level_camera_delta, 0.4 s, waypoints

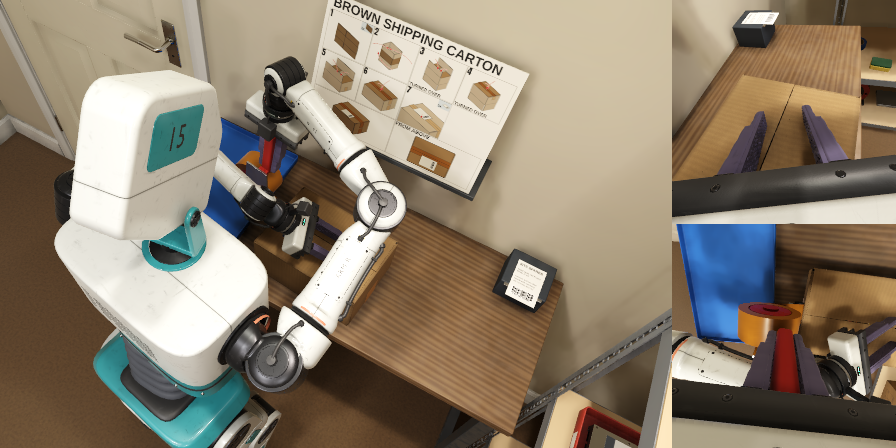R -58 978 771, -12 99 1, 82 10 -56, 22. L 130 1142 637, 80 59 -12, -15 0 -99, 50. Base. Camera 1293, 8 84 53, 100 -9 0

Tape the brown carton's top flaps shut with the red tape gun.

R523478485506500509478 L494510493500500503500 B500500500
